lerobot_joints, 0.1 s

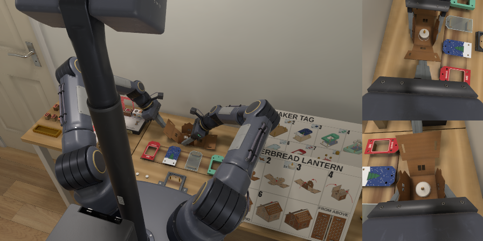R joints 9 80 23 66 -4 40 86, 569 32 19, -5 64 -76, 100 7 0, 77. L joints 23 60 21 80 -8 43 -92, 560 146 75, 4 -54 -84, -100 -8 0, 0. Torso joints 573. Base. Camera -309 -215 974, 70 22 -68, 30 -95 0
{"right_j1.pos": 8.8, "right_j2.pos": 79.6, "right_j3.pos": 22.8, "right_j4.pos": 65.8, "right_j5.pos": -4.1, "right_j6.pos": 39.6, "right_j7.pos": 85.7, "right_grip.pos": 70, "left_j1.pos": 23.2, "left_j2.pos": 60.2, "left_j3.pos": 21.4, "left_j4.pos": 79.6, "left_j5.pos": -8.2, "left_j6.pos": 42.6, "left_j7.pos": -92.0, "left_grip.pos": 0, "t1.pos": 572.6, "forward.pos": 0.0, "left.pos": 0.0, "turn_left.pos": 0.0}

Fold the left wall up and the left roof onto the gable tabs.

{"right_j1.pos": 8.8, "right_j2.pos": 79.6, "right_j3.pos": 22.8, "right_j4.pos": 65.8, "right_j5.pos": -4.1, "right_j6.pos": 39.6, "right_j7.pos": 85.7, "right_grip.pos": 69, "left_j1.pos": 20.1, "left_j2.pos": 59.4, "left_j3.pos": 21.3, "left_j4.pos": 80.4, "left_j5.pos": -7.9, "left_j6.pos": 41.9, "left_j7.pos": -89.0, "left_grip.pos": 0, "t1.pos": 572.5, "forward.pos": -0.1, "left.pos": 0.1, "turn_left.pos": 0.0}
